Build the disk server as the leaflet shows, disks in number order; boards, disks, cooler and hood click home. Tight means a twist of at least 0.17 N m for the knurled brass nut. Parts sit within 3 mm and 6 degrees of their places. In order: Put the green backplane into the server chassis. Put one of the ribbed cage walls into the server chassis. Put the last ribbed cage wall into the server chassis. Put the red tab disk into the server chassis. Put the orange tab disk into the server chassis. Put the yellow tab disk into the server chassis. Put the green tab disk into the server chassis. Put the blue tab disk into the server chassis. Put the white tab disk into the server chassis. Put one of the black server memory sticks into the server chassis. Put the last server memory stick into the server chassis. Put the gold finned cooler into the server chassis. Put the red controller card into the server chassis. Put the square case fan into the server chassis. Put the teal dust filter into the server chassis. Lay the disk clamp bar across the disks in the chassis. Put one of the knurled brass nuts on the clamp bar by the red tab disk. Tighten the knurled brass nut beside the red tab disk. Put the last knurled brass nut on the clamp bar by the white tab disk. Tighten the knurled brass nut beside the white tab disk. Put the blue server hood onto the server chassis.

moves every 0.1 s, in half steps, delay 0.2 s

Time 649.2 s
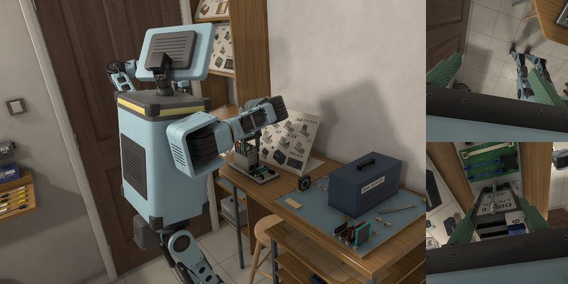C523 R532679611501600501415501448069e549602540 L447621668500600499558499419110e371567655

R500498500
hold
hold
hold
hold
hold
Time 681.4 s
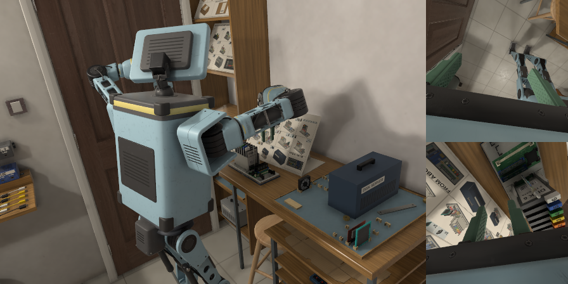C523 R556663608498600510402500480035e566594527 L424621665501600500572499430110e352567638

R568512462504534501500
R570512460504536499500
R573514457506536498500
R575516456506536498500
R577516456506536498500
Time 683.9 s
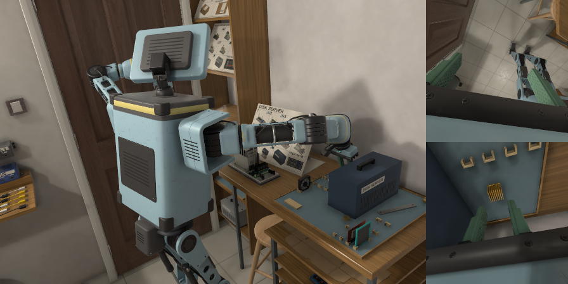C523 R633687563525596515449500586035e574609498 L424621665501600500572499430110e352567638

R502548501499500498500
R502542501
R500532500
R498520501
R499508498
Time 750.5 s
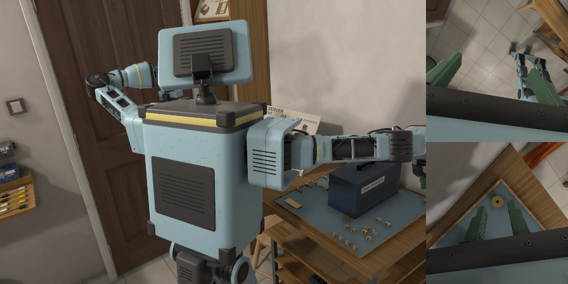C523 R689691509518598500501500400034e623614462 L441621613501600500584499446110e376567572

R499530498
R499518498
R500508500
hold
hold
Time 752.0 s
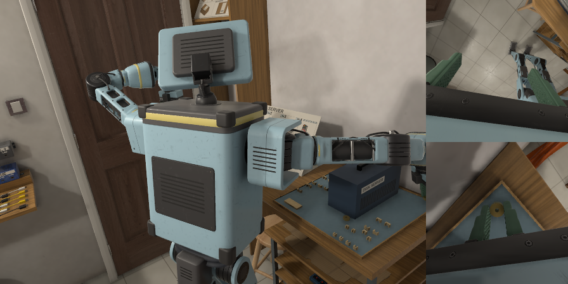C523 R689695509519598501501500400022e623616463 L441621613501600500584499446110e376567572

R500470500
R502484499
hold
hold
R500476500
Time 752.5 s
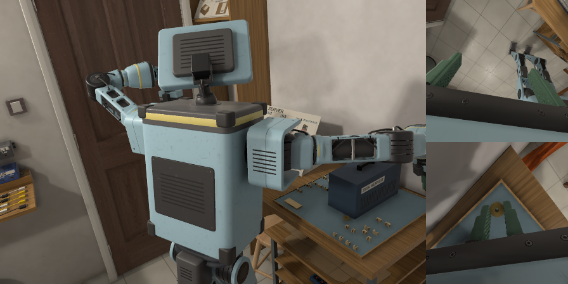C523 R689689509518598501501500400022e623613461 L441621613501600500584499446110e376567572

R500450500
R498426501
R493422496
R480444487
R470476481e498482457
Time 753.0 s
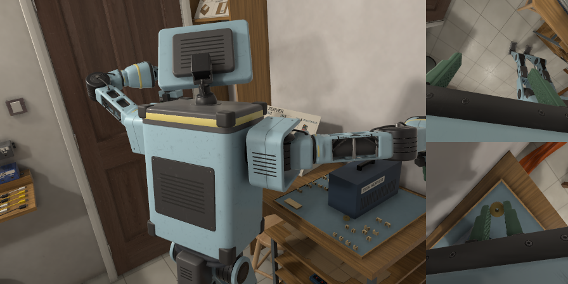C523 R689677509519598501501501400022e623609458 L441621613501600500584499446110e376567572

R477494485
hold
hold
R501500502
hold
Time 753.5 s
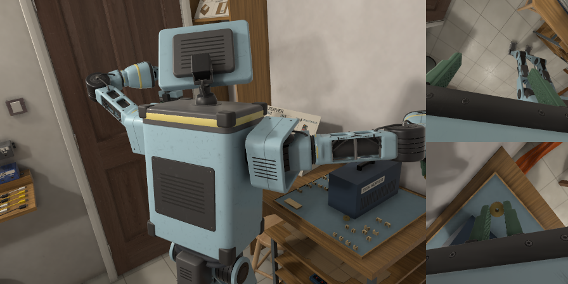C523 R684672506518598501501501400022e623605450 L441621613501600500584499446110e376567572

B501503498
B502506495
B503511492
B504515489
B506519486
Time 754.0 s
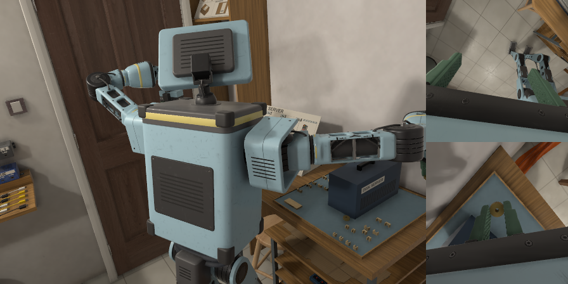C523 R683672505518598501500501400022e620605450 L442621615501600500583499445110e375567576

B507523484
B508526481
B509529479
B510532477
B510534475
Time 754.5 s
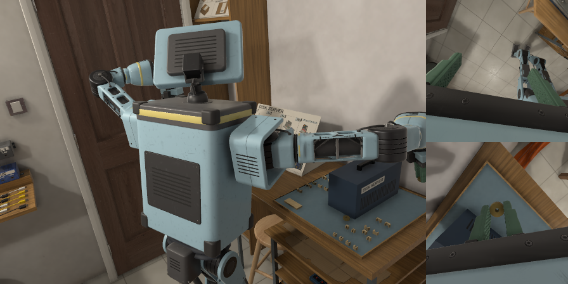C523 R675672503518598499493501400022e609605452 L441621629501600500579499439110e372567593

B511535474
B512536474
B512537473
B512537473
B511536473
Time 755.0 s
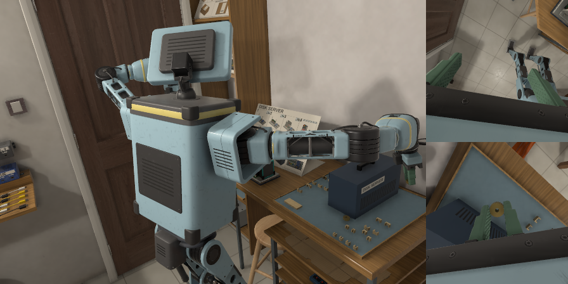C523 R664672501518598498484501401022e595605455 L442621646501600500574499432110e370567615

B511535474
B511534475
B510532477
B509530478
B508526480
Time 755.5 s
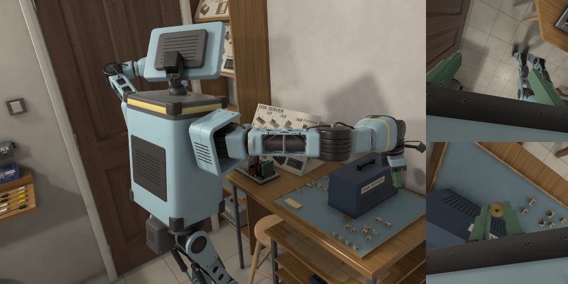C523 R650672499518598496474501404022e575605462 L445621668500600499566499425110e371567647

B507523483
B506519486
B505516489
B503512492
B502507495
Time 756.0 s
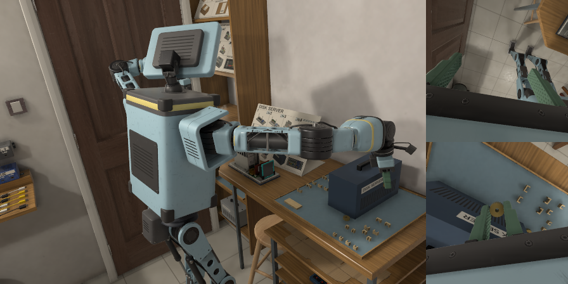C523 R642672499518598495468501405022e566605466 L448621680500600499561499421110e373567663

hold
hold
hold
hold
hold
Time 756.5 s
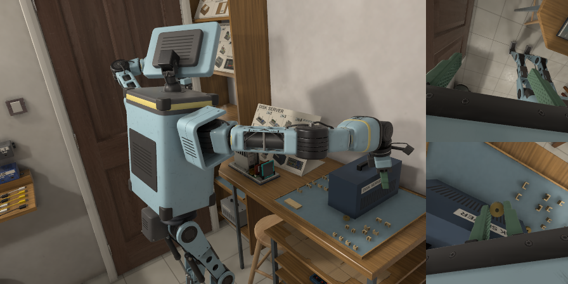C523 R641672498517598495467501406022e564605466 L449621681500600499561499420110e373567666

R500470500
R498440501
R491420511500496500500
R478420525500490500500
R459444547500482500500
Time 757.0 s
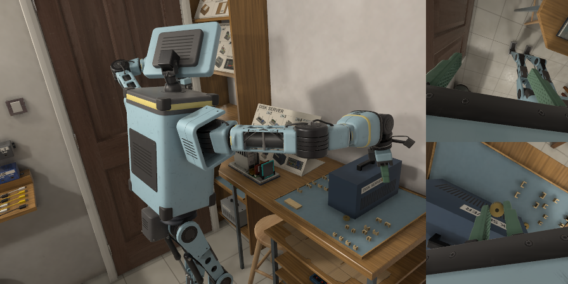C523 R640661499518598495468501405022e563602465 L449621681500600499561499420110e373567665

R441476566500476500500
R433496574499472502500
R431500575501470502500
R430500577501470502500e501492502
R429500575500472500500
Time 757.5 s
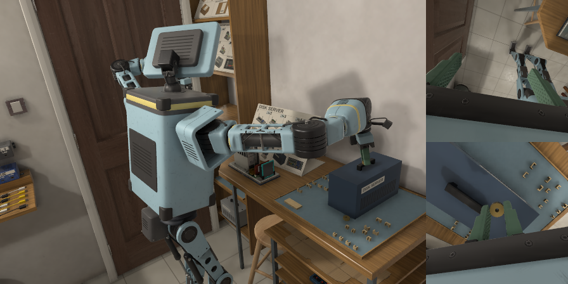C523 R625653516518598499490500400022e561601462 L449621681500600499561499420110e373567665

R432500577500474500500
R431502575501476502500
R435504572501474502500
R438504569501470502500
R436502569501468502500e512486528
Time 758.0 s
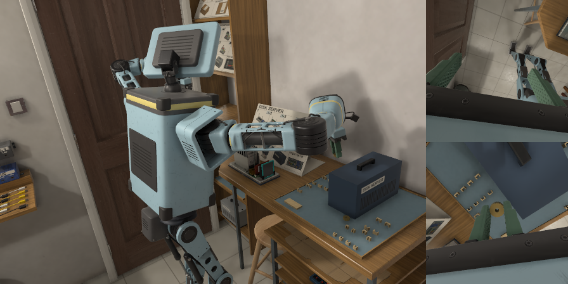C523 R606654537518598503516500401022e564599466 L449621681500600499561499420110e373567665

R431502575501468502500
R429500580500470500500
R427504580500470500500
R429502580501470502500
R428502578501470502500
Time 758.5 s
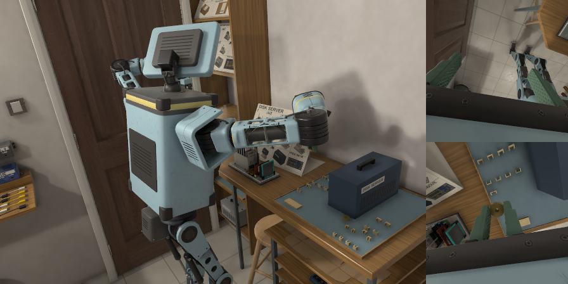C523 R587654558516598508544500410022e568597477 L449621681500600499561499420110e373567665

R428502578500470500500e515486569
R426502578502468499500e512484573
R426502578501468502500
R428502578501470502500
R428500578500470500500
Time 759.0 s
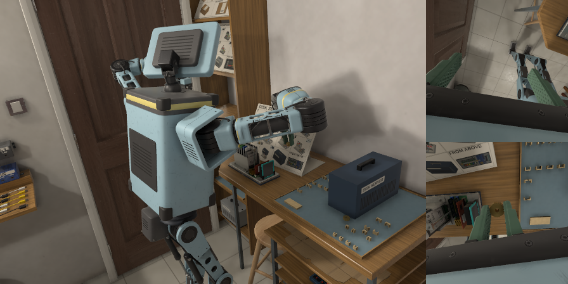C523 R567655579513598512568500427022e572594497 L449621681500600499561499420110e373567666

R428502578500470500500
R428502578500470500500e491494588
R428502578502470501500e485494587
R428502578502470501500
R428502578500470500500
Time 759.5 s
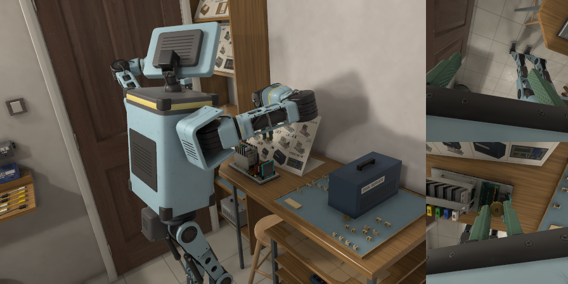C523 R547655601509599515586500449022e570593521 L449621681500600500561499420110e373567665

R428502578500470500500
R426502578500470500500
R426502578502470499500
R429502575502470499500
R442502562500470500500
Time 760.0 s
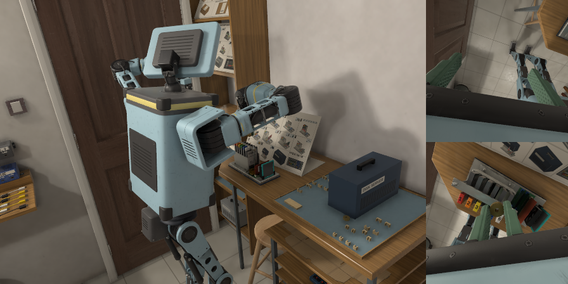C523 R529656620505599516596500473022e563594541 L449621681500600500561499420110e373567666

R456504545500474500500
R470512533502486501500
R480520524
R487528514500500500500e488508516
R493530506
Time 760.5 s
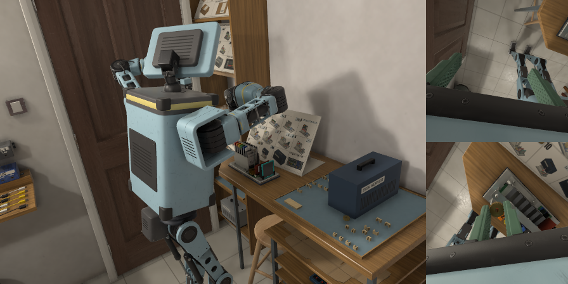C523 R516659634501599517600500493022e552598558 L449621681500600500561499420110e373567666

R499520502
hold
hold
hold
R507504504502500499500
R512506507
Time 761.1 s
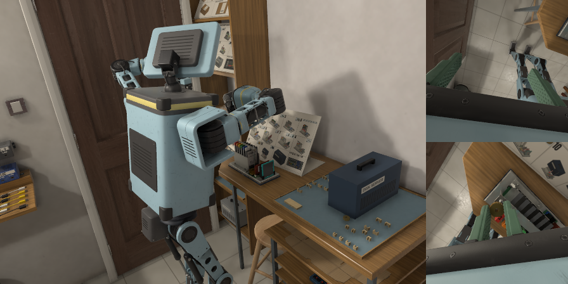C523 R515663635501599517600500493022e551599560 L449621681501600499561499420110e373567666

R510508506
R504510501
R500512500
R500512500
R500512500
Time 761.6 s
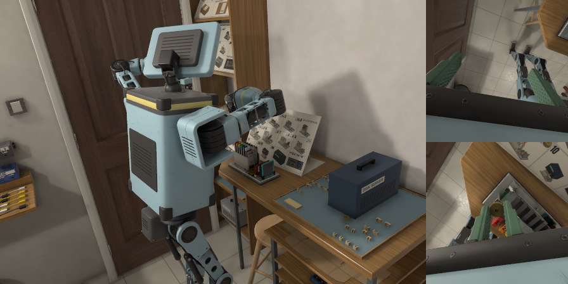C523 R517665636501598518600500493022e551601559 L449621681500600499561499420110e373567666

R500514500
R500510500
hold
R500506500500500500500
hold
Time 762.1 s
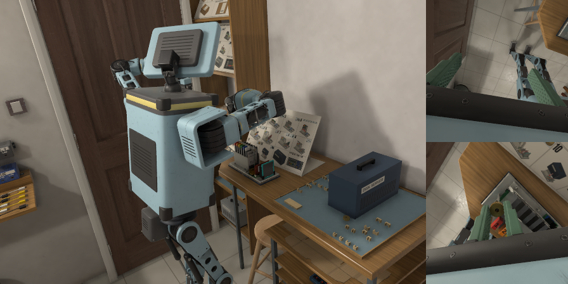C523 R517667636502598518600500493022e551602560 L449621681501600500561499420110e373567666

R500506500500500500510
R500506500500500500508
hold
hold
R500498500498500501500
R500498500490500501500
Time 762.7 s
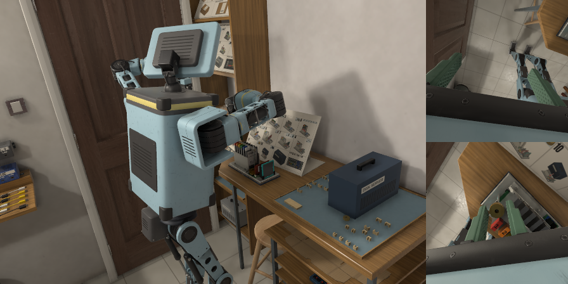C523 R517668636502598518600500493030e551602560 L449621681500600499561499420110e373567666

R500500500482500501500
R498500499478500502500
R499498496478500504500
R499498498486500502500
hold
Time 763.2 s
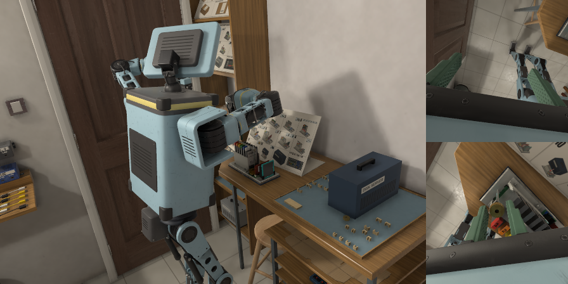C523 R517668636500600504600500493030e547603565 L449621681500600499561499420110e373567666

hold
hold
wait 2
R502500499
hold
hold
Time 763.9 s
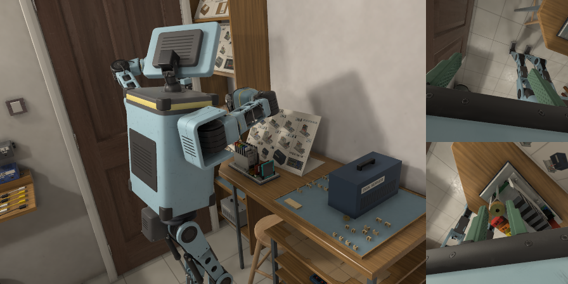C523 R517668636500600500600500493030e546603565 L449621681501600499561499420110e373567666

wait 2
R501500502500494500500
R501500502500470500500
R500500500500448500500
R500500500500460500500
R500500500500484500500
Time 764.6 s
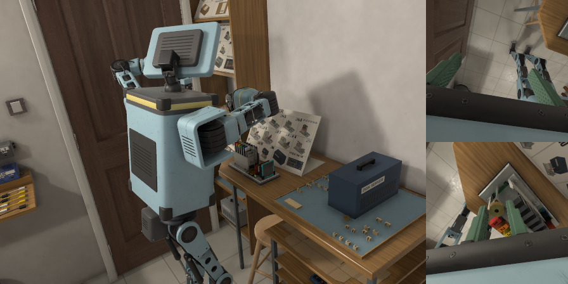C523 R517668636500600500600500508030e546603565 L449621681501600499561499420110e373567666

hold
R500500500500500500492
hold
R500500500500502500492
hold
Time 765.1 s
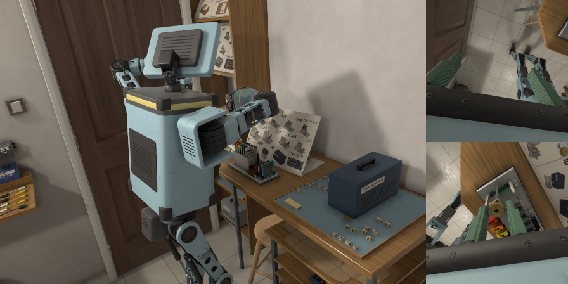C523 R517668636500600500598500521024e546603565 L449621681501600499561499420110e373567666

R502500499500500500492
hold
hold
R502500499500546500500
R502500499500590500500
R502500499498606501500
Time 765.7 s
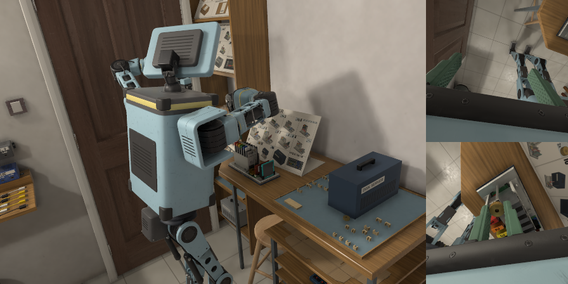C523 R517668636500600500598500521023e546603565 L449621681501600499561499420110e373567666

R502500499498608501500
R500500500500610500500e498488501
R500500500500608500500
R500500500498608501500
R500500500498608501500
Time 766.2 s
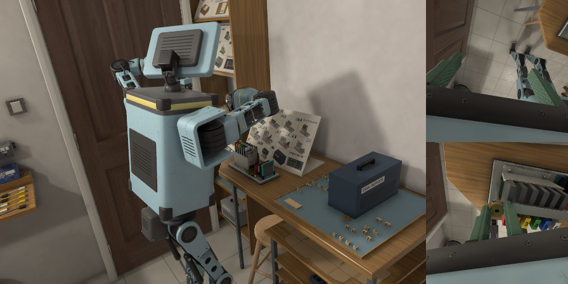C523 R517668636500600500574501433023e546602565 L449621681501600499561499420110e373567666

R500500500500608500500
R500500500499608498500
R500500500498608501500e495486504
R500500500498608501500
R500500500498608501500
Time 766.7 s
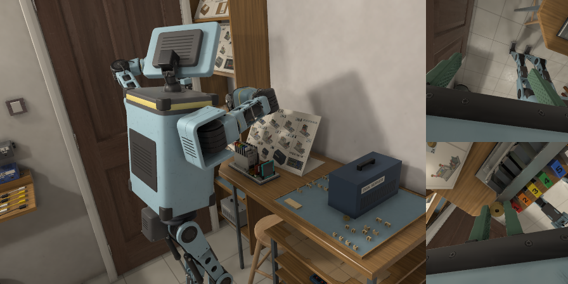C523 R517668636500600500481500402023e545600566 L449621681500600499561499420110e373567665

R500500500500608500500
R500500500500608500500
R500500500498608501500
R500500500498608501500
R500500500498608501500
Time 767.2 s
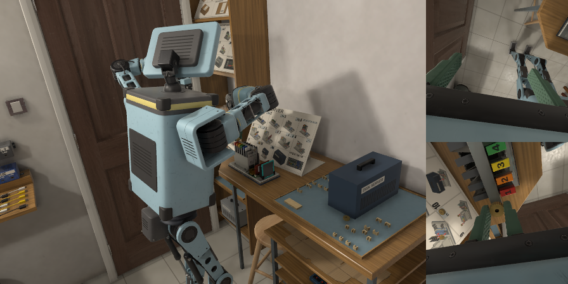C523 R517668636500600501403500475023e544596566 L449621681500600499561499420110e373567665

R502500499498608501500e492480502
R502500499498608501500
R502500499499608498500
R502500499499608498500
R502500499498608499500
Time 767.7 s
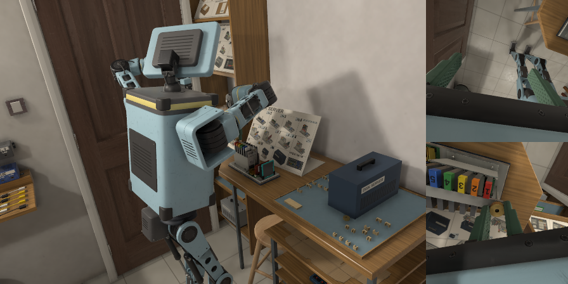C523 R517668636499600500428499569023e542592566 L449621681501600499561499420110e373567665

R502500499498608501500
R502500499498608501500
R502502499498608499500
R502502499498608499500
R501502498498600499500
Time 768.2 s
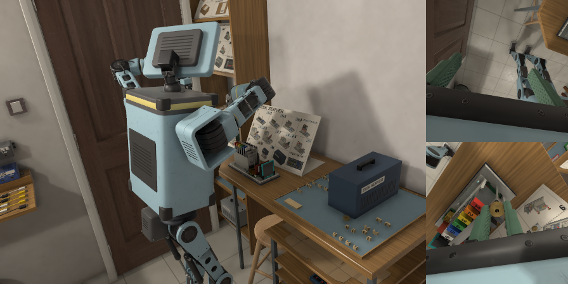C523 R517668636499600501512500599023e541589567 L449621681501600499561499420110e373567665

R501502498498562499500
R501500498500522500500
R501500498500504500500
hold
R502500499498500501510
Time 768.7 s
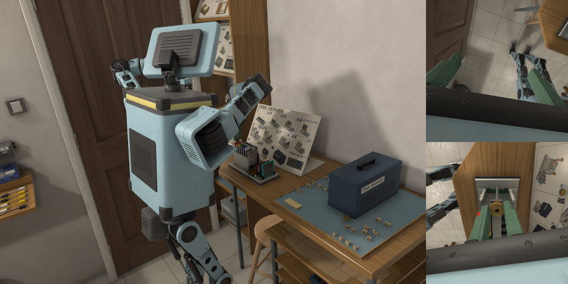C523 R517668636500600501572500569023e538585568 L449621682500600499561499420110e373567665

R501500498498500501507
hold
R501500498499498498500
hold
hold
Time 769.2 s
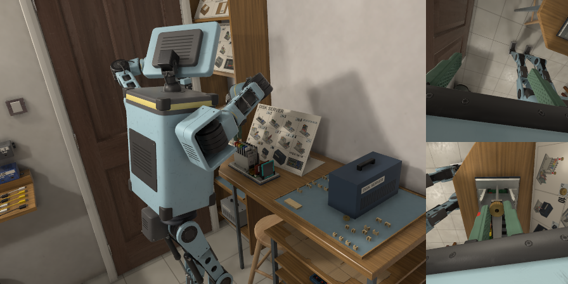C523 R517668636499600500573500569022e538585568 L449621682501600499561499420110e373567665

R500500500500492500500
R501500502500454500500
R499500502501414502500
R500500500501398502500
R500500500502394499500
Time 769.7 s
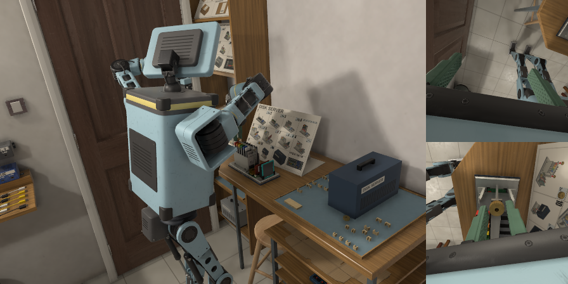C523 R517668636500600500562500579030e539586567 L449621681501600499561499420110e373567665

R500500500502394499500
R500500500500394500500
R500500500500394500500e506510498
R500500500502394499500
R500500500502394499500
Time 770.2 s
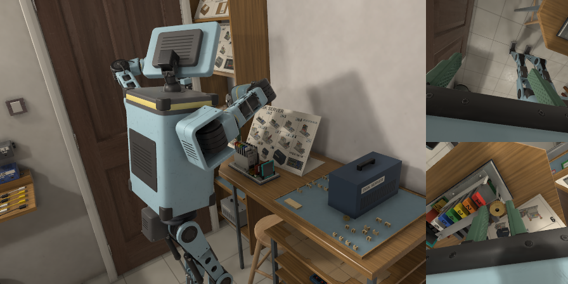C523 R517668636500600500458500591030e542592567 L449621681501600499561499420110e373567665

R500500500500394500500
R498500501500394500500
R500500500500394500500
R500500500502394501500
R500502500501394502500
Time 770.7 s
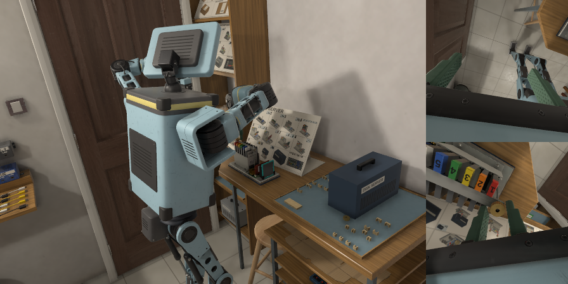C523 R517668636500600500403500523030e543595566 L449621681501600499561499420110e373567666

R500500500500394500500
R500500500502394499500
R500500500502394499500
R500500500500394500500e500504500
R500500500500394500500
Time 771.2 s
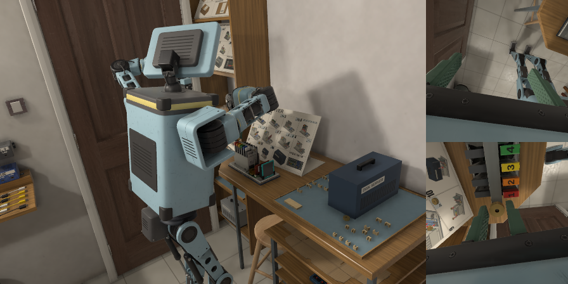C523 R517668636500600500436500423030e545599566 L449621681501600499561499420110e373567666

R501500502500394500500
R500500500500394500500
R500500500502394499500
R500500500502394501500
R500500500500394500500
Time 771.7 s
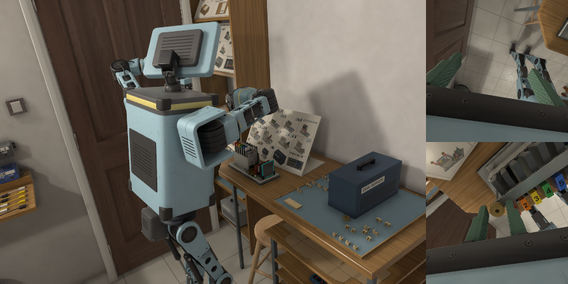C523 R517668636500600500530500405030e545601565 L449621681500600499561499420110e373567666

R500500500500392500500
R498500501500392500500
R500500500500394500500
R500500500502402499500
R500500500502438499500
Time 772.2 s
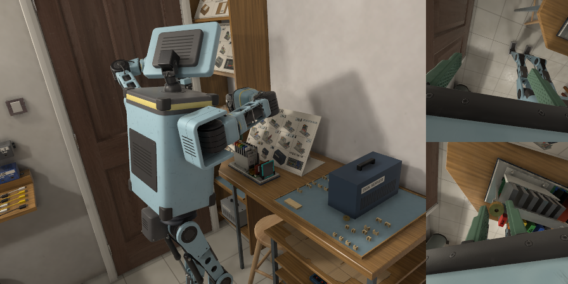C523 R517668636500600500597500475030e546604565 L449621681501600499561499420110e373567666

hold
hold
R500500500500500500492
hold
R502500499500502500492
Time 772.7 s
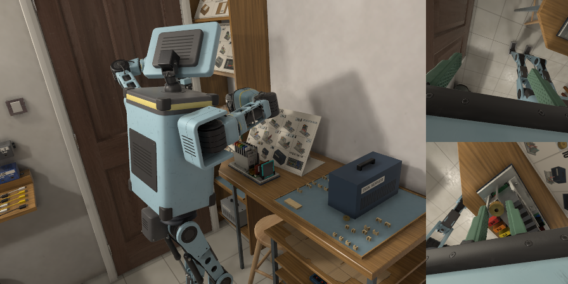C523 R517668636500600501599500512028e546604565 L449621681501600499561499420110e373567666

Re498492501
hold
hold
hold
R500500500498544501500
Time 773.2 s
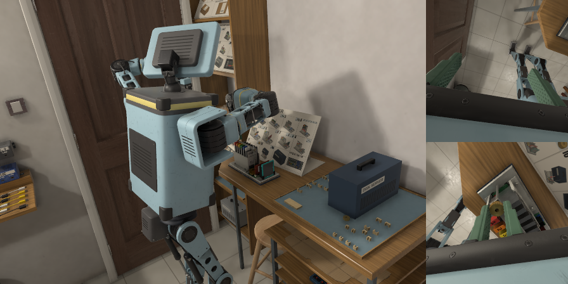C523 R517668636500600501599500512022e546603565 L449621681501600499561499420110e373567665

R500500500498588501500
R502500499500604500500
R502500499500606500500
R502500499498608501500
R500500500498606501500
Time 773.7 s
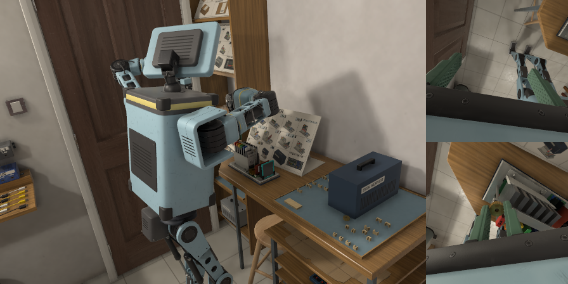C523 R517668636500600501588501452022e546602565 L449621681501600499561499420110e373567665

R500500500498606501500
R500500500498606501500e497486503
R502500499498606499500
R502500499499606498500
R502500499500606500500
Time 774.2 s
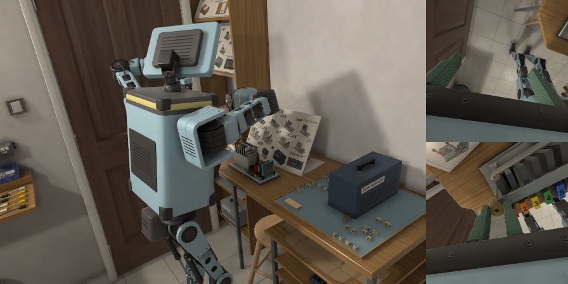C523 R517668636499600500516500401022e545601565 L449621681501600500561499420110e373567665

R500500500498608501500
R500500500498608501500
R500500500498606501500
R502500499498606501500
R502500499498606501500
